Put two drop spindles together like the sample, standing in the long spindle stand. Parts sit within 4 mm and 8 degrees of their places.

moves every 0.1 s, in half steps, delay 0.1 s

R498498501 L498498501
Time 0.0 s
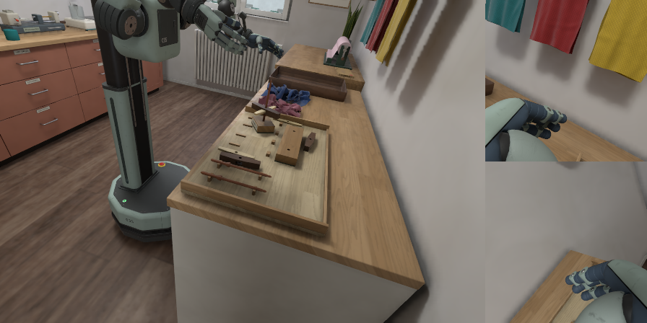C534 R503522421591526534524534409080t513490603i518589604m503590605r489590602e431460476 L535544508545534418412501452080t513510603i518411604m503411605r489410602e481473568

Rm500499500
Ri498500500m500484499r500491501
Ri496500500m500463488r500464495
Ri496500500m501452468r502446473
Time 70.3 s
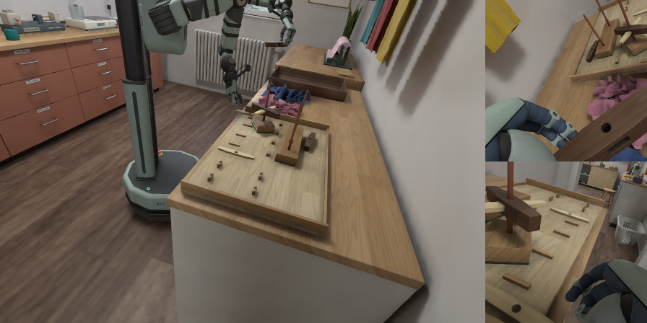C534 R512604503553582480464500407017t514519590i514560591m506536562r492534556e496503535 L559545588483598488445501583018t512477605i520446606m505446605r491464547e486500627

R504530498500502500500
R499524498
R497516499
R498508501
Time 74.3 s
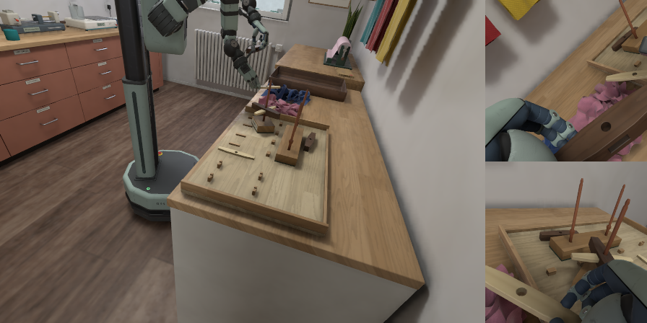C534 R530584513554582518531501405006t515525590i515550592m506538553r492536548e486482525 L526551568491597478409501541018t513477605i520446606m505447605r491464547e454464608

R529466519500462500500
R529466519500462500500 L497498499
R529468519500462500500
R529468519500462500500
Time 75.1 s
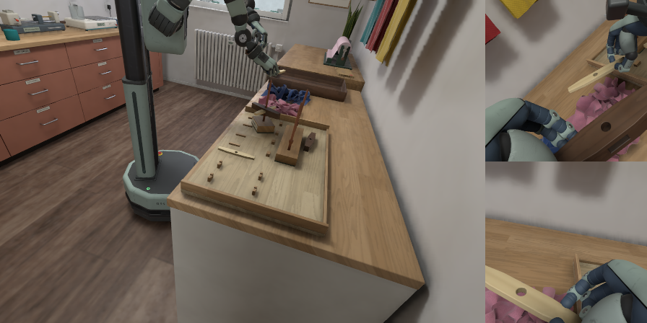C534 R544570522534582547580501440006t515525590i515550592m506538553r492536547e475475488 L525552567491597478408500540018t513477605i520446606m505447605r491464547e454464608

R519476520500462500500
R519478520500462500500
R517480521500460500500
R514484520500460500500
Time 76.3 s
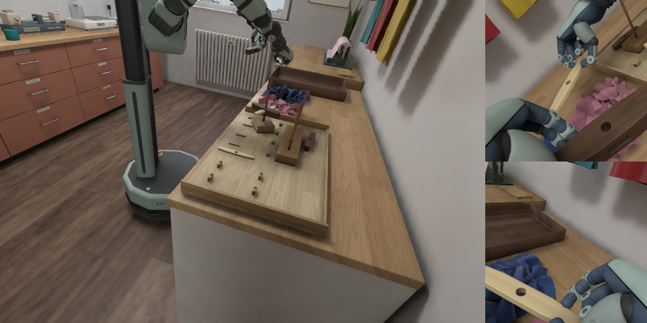C534 R552560533488582557598501519006t515525590i515550592m506538553r492536547e477484477 L525552567491597478408500540018t513477605i520446606m505447605r491464547e454464608

R502492521502462499500
R502490521500464500500 Lt502470487m499513494
R502490521501464502500
R503492523501462502500
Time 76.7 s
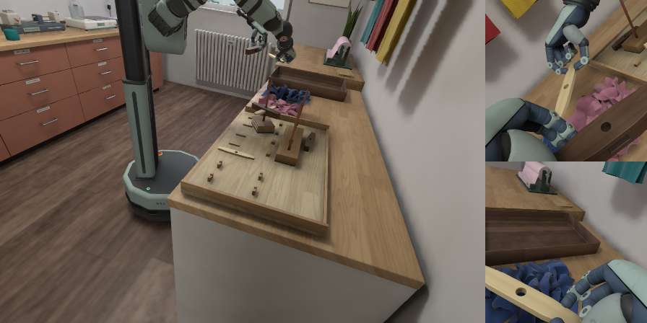C534 R553559537473581551589500546006t515525590i515550592m506538553r492536548e483488480 L525552567491597478408500540018t513477605i520446606m505447605r491464547e454464608

R502492521500462500500
R502492521502462499500
R502492521502462499500
R500492522500462500500
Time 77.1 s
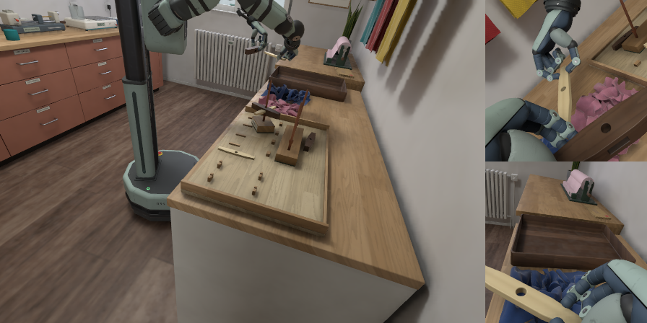C534 R554557541459581542572500569006t515525590i515550592m506538553r492536547e490496484 L525552567491597478408500540018t512477605i520446606m504447605r491464547e454464608

R501490524500462500500
R501490524500464500500
R500494518501470502500
R497496513503478501500
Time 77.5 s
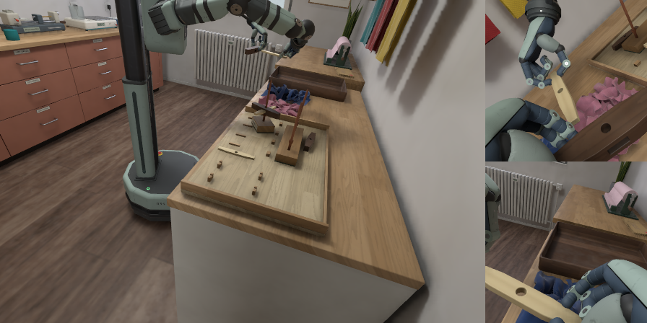C534 R554556545449581529550500587006t515525590i515550592m506538553r492536547e498506492 L525552567491597478408500540018t512477605i520446606m504447605r491464547e454464608

R495496507502488499500
R496496504
hold
hold
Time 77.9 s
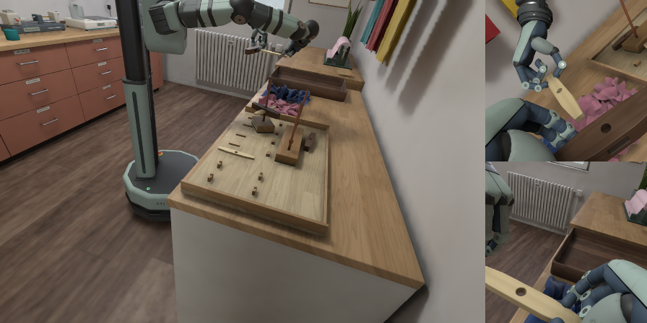C534 R554556546446581524540500592006t515525590i515550592m506538553r492536547e500511495 L525552567491597478408500540018t512477605i520446606m504447605r491464547e454464608

hold
hold
L499498503
R496498504 L499498503
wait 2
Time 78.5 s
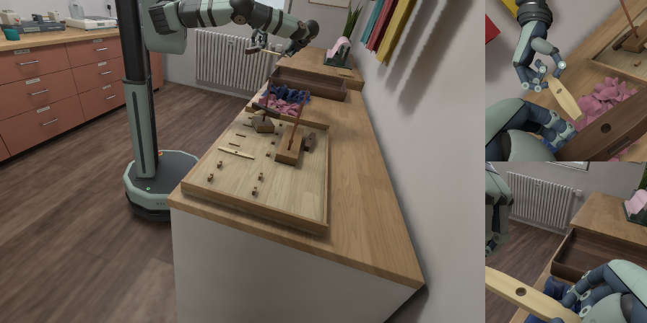C534 R554556546446581524540500591006t515525590i515550592m506538553r492536547e500512496 L525552567491597478408500540018t512477605i520446606m504447605r491464547e454464608

Lt504470488i497517494
hold
B500500498
B501500492
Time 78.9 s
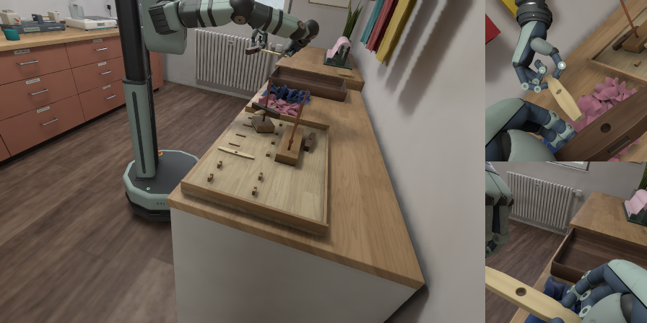C534 R554556546446581524540500591006t515525590i515550592m506538553r492536547e500512496 L525552567491597478408500540018t512477605i519446606m504447605r491464547e454464608

B503501483
B504501475
B505501466
B506501458
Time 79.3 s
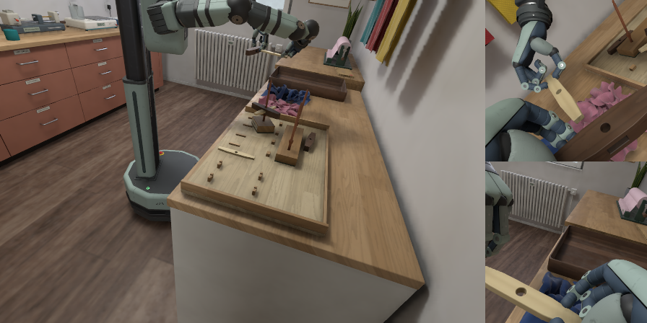C534 R554556538448581527546500589006t515525590i515550592m506538553r492536547e497512490 L527552561489597478411500546018t512477605i518446606m504447605r491464547e458464605

B507501450
B508501444
B509501437
B510501432
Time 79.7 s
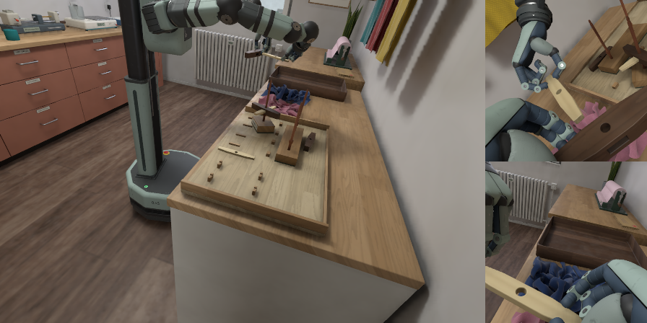C534 R552556519452581534557500582006t515525590i515550592m506538553r492536547e489512480 L528552546487597480418500557018t512477605i518446606m504447605r491464547e465464599

B511502427
B511502424
R496498504498498501500 B511502420
B512501418
